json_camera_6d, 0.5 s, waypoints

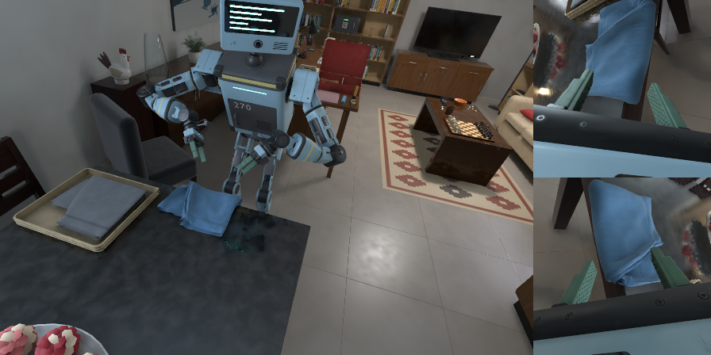R -299 -90 1235, 31 93 -21, -16 -17 -97, 76. L -103 -36 1194, -77 63 1, 15 17 97, 76. Base. Camera 1610, 10 -79 -60
{"right": {"position": [-0.299, -0.090, 1.235], "rotation": [0.938, -0.332, -0.100, -0.164, -0.171, -0.972], "gripper": 0.076}, "left": {"position": [-0.103, -0.036, 1.194], "rotation": [-0.614, -0.756, 0.228, 0.153, 0.169, 0.974], "gripper": 0.076}, "base": [0.000, 0.000, 0.000]}

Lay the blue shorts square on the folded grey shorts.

{"right": {"position": [-0.302, -0.079, 1.244], "rotation": [0.945, -0.321, -0.059, -0.141, -0.236, -0.961], "gripper": 0.079}, "left": {"position": [-0.102, -0.025, 1.202], "rotation": [-0.609, -0.747, 0.266, 0.134, 0.233, 0.963], "gripper": 0.079}, "base": [0.000, 0.000, 0.000]}
